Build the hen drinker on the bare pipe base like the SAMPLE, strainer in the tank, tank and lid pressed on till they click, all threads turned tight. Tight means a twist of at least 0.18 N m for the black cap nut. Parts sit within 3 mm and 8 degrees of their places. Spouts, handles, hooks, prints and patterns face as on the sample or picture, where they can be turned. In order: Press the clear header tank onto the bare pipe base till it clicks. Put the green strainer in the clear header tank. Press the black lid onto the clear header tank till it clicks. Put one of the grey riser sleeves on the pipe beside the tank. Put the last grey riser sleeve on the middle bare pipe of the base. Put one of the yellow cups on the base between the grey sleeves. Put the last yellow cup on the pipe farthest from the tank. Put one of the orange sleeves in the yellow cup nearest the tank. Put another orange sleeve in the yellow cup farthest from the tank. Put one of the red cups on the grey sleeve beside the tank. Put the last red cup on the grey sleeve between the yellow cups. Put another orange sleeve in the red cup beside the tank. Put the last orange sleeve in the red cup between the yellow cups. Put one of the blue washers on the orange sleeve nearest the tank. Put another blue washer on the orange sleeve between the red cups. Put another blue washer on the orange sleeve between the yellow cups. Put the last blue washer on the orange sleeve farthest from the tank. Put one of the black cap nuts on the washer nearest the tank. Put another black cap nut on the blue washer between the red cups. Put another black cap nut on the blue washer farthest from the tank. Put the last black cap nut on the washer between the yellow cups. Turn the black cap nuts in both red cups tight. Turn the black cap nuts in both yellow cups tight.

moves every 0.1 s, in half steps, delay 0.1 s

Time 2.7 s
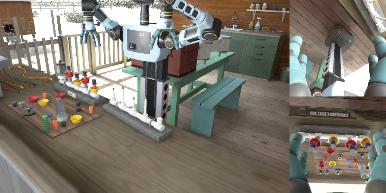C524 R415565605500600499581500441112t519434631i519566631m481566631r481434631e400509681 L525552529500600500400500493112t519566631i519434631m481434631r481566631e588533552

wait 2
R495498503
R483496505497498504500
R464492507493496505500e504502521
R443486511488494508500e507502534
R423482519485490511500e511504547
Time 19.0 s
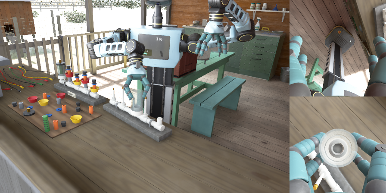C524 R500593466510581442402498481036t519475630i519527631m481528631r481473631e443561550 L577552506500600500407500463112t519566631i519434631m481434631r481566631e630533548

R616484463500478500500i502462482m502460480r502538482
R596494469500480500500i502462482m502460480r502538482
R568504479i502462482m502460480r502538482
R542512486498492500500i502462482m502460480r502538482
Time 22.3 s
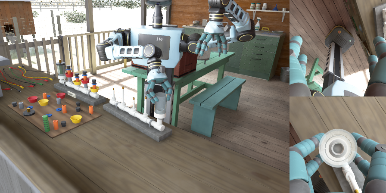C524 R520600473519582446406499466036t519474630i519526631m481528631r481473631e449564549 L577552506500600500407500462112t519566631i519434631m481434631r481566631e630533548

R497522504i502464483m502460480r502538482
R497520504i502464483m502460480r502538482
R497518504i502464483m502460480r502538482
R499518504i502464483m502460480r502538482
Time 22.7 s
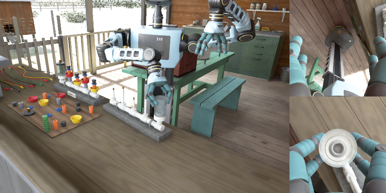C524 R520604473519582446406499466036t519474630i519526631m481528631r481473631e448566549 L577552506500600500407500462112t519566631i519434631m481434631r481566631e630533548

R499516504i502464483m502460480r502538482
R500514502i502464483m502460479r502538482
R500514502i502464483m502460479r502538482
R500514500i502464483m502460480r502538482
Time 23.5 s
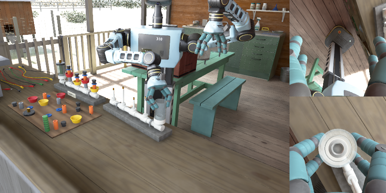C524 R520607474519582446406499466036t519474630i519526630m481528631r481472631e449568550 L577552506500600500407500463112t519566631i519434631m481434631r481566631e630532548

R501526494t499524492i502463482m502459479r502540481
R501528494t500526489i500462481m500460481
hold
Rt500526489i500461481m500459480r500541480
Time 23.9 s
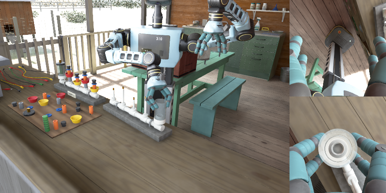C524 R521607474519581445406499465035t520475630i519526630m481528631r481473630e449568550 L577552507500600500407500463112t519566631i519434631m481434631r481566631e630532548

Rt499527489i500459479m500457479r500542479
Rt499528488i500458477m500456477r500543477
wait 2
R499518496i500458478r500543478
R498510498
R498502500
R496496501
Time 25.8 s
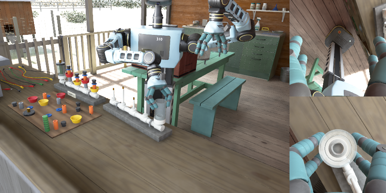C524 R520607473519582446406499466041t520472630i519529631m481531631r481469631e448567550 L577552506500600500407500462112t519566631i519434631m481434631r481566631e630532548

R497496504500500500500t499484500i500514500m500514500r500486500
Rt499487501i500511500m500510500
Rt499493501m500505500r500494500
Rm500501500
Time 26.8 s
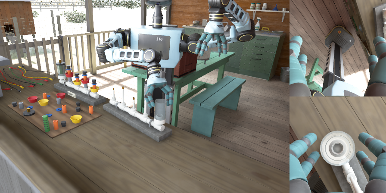C524 R520603473519582446406499466067t518458631i519542631m481542631r481457631e448566549 L577552506500600500407500462112t519566631i519434631m481434631r481566631e630532548

R456390503498506500500e479460502
R422404502498512500500
R389432501498518500500
R367466501498524500500
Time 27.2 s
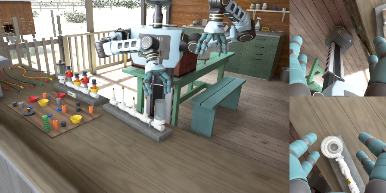C524 R515588473518582445405499468067t518458631i519542631m481542631r481457631e445560549 L577552506500600500407500462112t519566631i519434631m481434631r481566631e630532548

R355494500496526499500
R351514501496526499500
R351524501496526499500
R350530503498526500500
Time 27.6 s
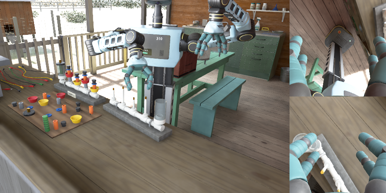C524 R494585473511581442402499481067t518458631i519542631m481542631r481457631e432559554 L577552506500600500407500463112t519566631i519434631m481434631r481566631e630532548

R352532502498526500500
R351532501498526500500
R351532501498526502500
R351530501496526501500
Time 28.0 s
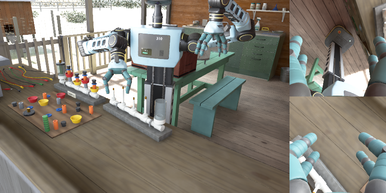C524 R470590472503580440400500495067t518458631i519542631m481542631r481457631e419563562 L577552506500600500407500462112t519566631i519434631m481434631r481566631e630532548

R352530504496526501500
R352530504496528501500
R352532504496528501500
R352532502498526502500
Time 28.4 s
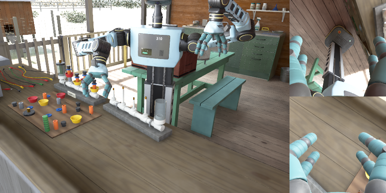C524 R446594472495578438400500509067t518458631i519542631m481542631r481457631e410565571 L577552506500600500407500462112t519566631i519434631m481434631r481566631e630532548

R352532502498526502500
R352532502496526501500
R352532502496526501500
R352532504496526501500
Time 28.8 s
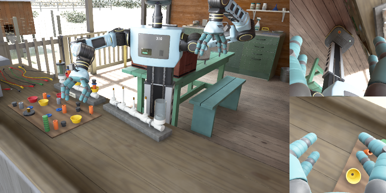C524 R423600471486578439403500523067t518458631i519542631m481542631r481457631e406566577 L577552506500600500407500462112t519566631i519434631m481434631r481566631e630532548

R354536504496526501500
R365538502498526502500
R383540502497522504500
R414538502497516504500
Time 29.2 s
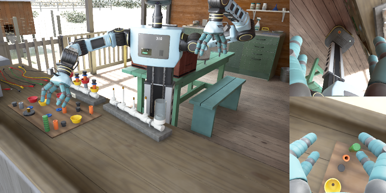C524 R397606471476576440407501538067t518458631i519542631m481542631r481457631e404568581 L577552506500600500407500463112t519566631i519434631m481434631r481566631e630532548

R444534503498512502500
R471526502
R487514501
R495506503
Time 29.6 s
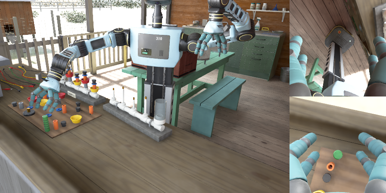C524 R388612471472576441410500543067t518458631i519542631m481542631r481457631e404570580 L577552506500600500407500462112t519566631i519434631m481434631r481566631e630532548

hold
hold
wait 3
R504498501
hold
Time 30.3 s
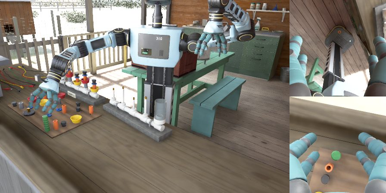C524 R387612471471576441410500544067t518458631i519542631m481542631r481457631e404570581 L577552506500600500407500462112t519566631i519434631m481434631r481566631e630532548

hold
hold
hold
R502522502t500506500i500493500m500494500r500507500
R502542500t500512500i500487500m500488500r500513500
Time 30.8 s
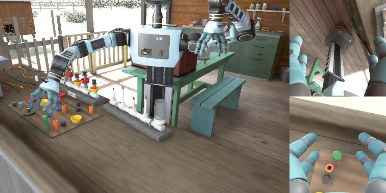C524 R388612471471576441410500544067t518458631i519542631m481542631r481457631e404570580 L577552506500600500407500463112t519566631i519434631m481434631r481566631e630532548

R504550501t500512500m500488500r500513500
R502542502t500512500i500488500m500488500r500512500
R502526502t500512500i500488500m500488500r500512500
Rt500512500i500489500m500488500r500512500
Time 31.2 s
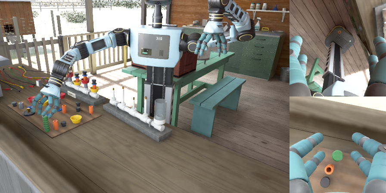C524 R388619470472576441410500544043t518471631i519530631m481531631r481470631e405572580 L577552506500600500407500462112t519566631i519434631m481434631r481566631e630532548

R502504502t500505500i500490500m500489500r500511500
Rt500505500i500496500m500495500r500504500
Rt500501500r500501500
Rt500504499i500496499m500496499r500504499
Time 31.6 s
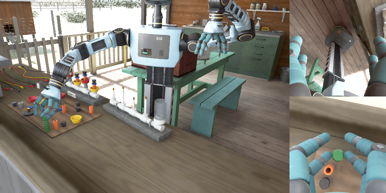C524 R388621470472576441410500544021t518481631i519518631m481519631r481482631e406573580 L577552506500600500407500463112t519566631i519434631m481434631r481566631e630532548

Rt500507498i500491497m500490497r500510497
Rt500510496i500485494m500484494r500516494
R500490502i500488495
R502482502t500496502i500505503m500499501r500501501
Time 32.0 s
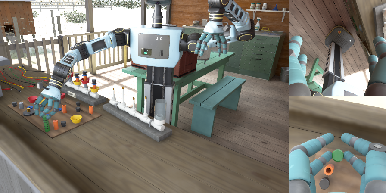C524 R388621470472576441410500544007t518488629i519511628m481517631r481483630e406573580 L577552506500600500407500462112t519566631i519434631m481434631r481566631e630532548

R502470502
R502462502t500493503
R499462504t500497501
R499468504m500497499
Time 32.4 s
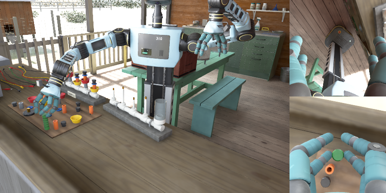C524 R388617470472576441410500544013t518485631i519514631m481518632r481482632e405572580 L577552506500600500407500463112t519566631i519434631m481434631r481566631e630532548

hold
Rm500496498r500503499
hold
Rr500504499
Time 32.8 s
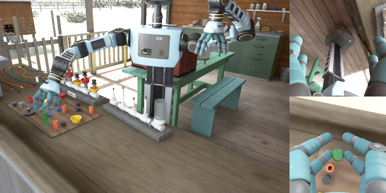C524 R388613470471576441410500544016t518484631i519516631m481518632r481482632e405570580 L577552506500600500407500462112t519566631i519434631m481434631r481566631e630532548

Rm500496499
Rr500504498
R502496502r500505498
R504484503m500495499
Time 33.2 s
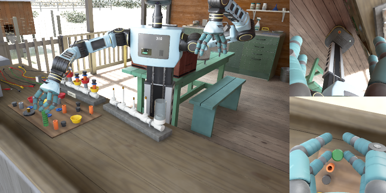C524 R388613470471576441410500544016t518484631i519516631m481518631r481482632e405570580 L577552506500600500407500463112t519566631i519434631m481434631r481566631e630532548

R510466502500498500500m500495498
R526446501500496500500
R551428502500492500500m500494498r500505498
R582422501500488500500
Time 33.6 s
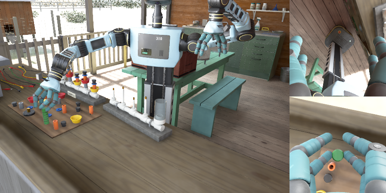C524 R389609470472576441410500543016t518484631i519516631m481518631r481483631e404569580 L577552506500600500407500462112t519566631i519434631m481434631r481566631e630532548

R610426502500484500500
R629438500500482500500m500494498r500506498
R641448501500482500500
R645456502500480500500m500493498
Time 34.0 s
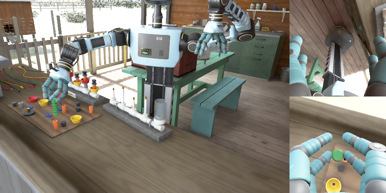C524 R407597470477575439406500535016t518484631i519516631m481517631r481483631e404565579 L577552506500600500407500462112t519566631i519434631m481434631r481566631e630532548

R647460502500480500500
R649464502500480500500
R649464502500480500500m500493498r500507498
R649464502500480498500
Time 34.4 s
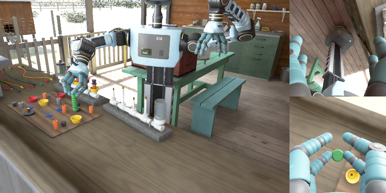C524 R427591470482575437404500526016t518484631i519516631m481517631r481483631e407564575 L577552506500600500407500462112t519566631i519434631m481434631r481566631e630532548

R647464502500480498500
R647464502500480498500m500492498
R647464502500480500500
R647464502500480500500r500508498
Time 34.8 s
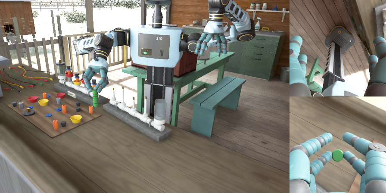C524 R451586470489575435401500516016t518484631i519516631m481517631r481483631e413562567 L577552506500600500407500463112t519566631i519434631m481434631r481566631e630532548

R646464504500480500500
R646464504500480500500
R646464504500480500500
R646464504498480500500
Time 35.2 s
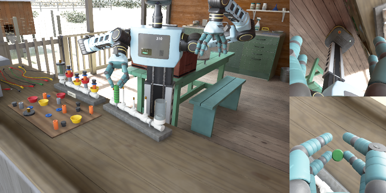C524 R475580471496576435400499505016t518484631i519516631m481517631r481483631e424559559 L577552506500600500407500463112t519566631i519434631m481434631r481566631e630532548

R646464504498480498500r500509498
R646466504498480498500m500491497
R644470504500480498500
R630480505500482500500r500509497
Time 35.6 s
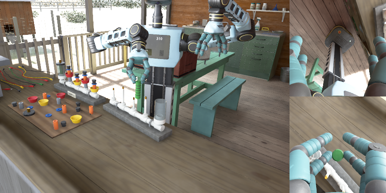C524 R498575471503576435400500495016t518484631i519516631m481517631r481483632e438555552 L577552506500600500407500463112t519566631i519434631m481434631r481566631e630532548

R609490504498484500500
R579502504498488500500
R548510504
R524510503m500490497
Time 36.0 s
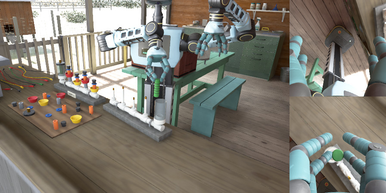C524 R518573471509576435401499486016t518484631i519516631m481517631r481483632e451552548 L577552506500600500407500462112t519566631i519434631m481434631r481566631e630532548

hold
Rr500509496
Rm500490496
Rr500510496
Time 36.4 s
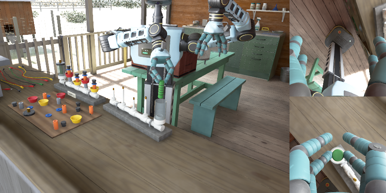C524 R521574471510575435401500485016t518484631i519516631m481517632r481483632e453552548 L577552506500600500407500463112t519566631i519434631m481434631r481566631e630532548

hold
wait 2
R497498504m500490496
R495498505
hold
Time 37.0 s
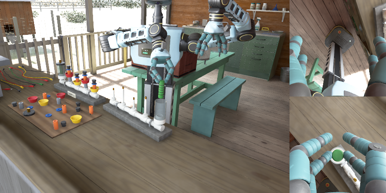C524 R521575471510575435401500484016t518484631i519516631m481517631r481483631e453553548 L577552506500600500407500462112t519566631i519434631m481434631r481566631e630532548

Rm500489497r500511496
R497500504
hold
hold
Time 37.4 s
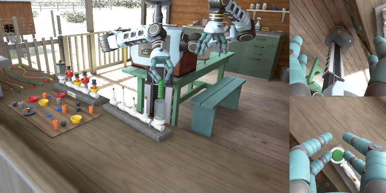C524 R520574471510575435401500484016t518484631i519516631m481517631r481483631e453553548 L577552506500600500407500463112t519566631i519434631m481434631r481566631e630532548

Rm500489496
R500502502
R502508498
R502514498
R502516498r500512496
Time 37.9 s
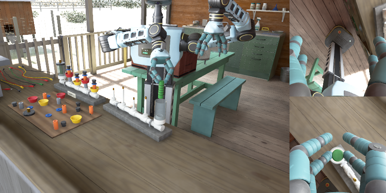C524 R520575471510575435401500484016t518484631i519516631m481517631r481483631e453553548 L577552506500600500407500462112t519566631i519434631m481434631r481566631e630532548

R500518502m500488496
R499520504
R497526504
R497532504m500488495
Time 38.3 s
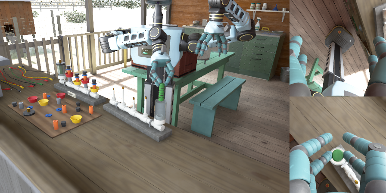C524 R521578470510575435401500484016t518484631i519516631m481517631r481483631e453554548 L577552506500600500407500462112t519566631i519434631m481434631r481566631e630532548

R498544502
R499558504
R499564504
R499556504
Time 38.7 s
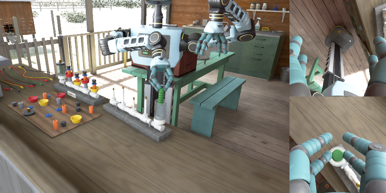C524 R521586470510575435401500485016t518484631i519516631m481517631r481483631e452559548 L577552506500600500407500463112t519566631i519434631m481434631r481566631e630532548

R497544504
R497530504r500513496
R499522504
R499516504
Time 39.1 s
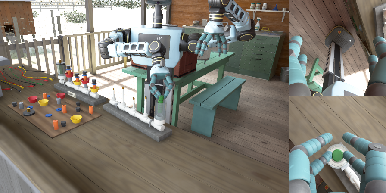C524 R521593470510575435401500484016t518484631i519516631m481517631r481483631e451561548 L577552506500600500407500463112t519566631i519434631m481434631r481566631e630532548

R499510504
Re504514501
Rm500487496r500513495
hold
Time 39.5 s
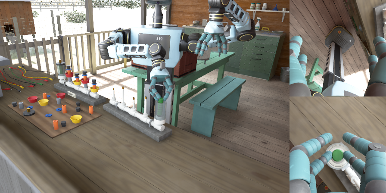C524 R521595470510575435401500484016t518484631i519516631m481517631r481483631e451562549 L577552506500600500407500462112t519566631i519434631m481434631r481566631e630532548

hold
hold
Rt500494500i500506500m500493496r500507496
Rt500487500i500513500m500502497r500498497
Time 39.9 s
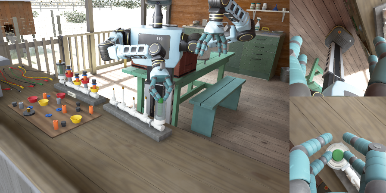C524 R521595470510575435401500484016t518484631i519516631m481517631r481483631e452563549 L577552506500600500407500462112t519566631i519434631m481434631r481566631e630532548

Rm500504497r500496497
Rm500505498r500494498
Rm500507500r500493500
Ri500502500m500508502r500492502
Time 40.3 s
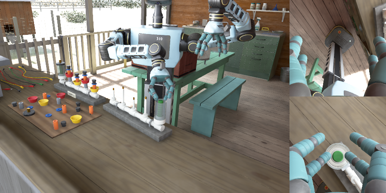C524 R521595470510575435401500484040t518471631i519528631m481521629r481479628e452563549 L577552506500600500407500462112t519566631i519434631m481434631r481566631e630532548

R497498504m500507502r500493502
R491488504r500495502
R478480508500502500500
R450476514500506500500
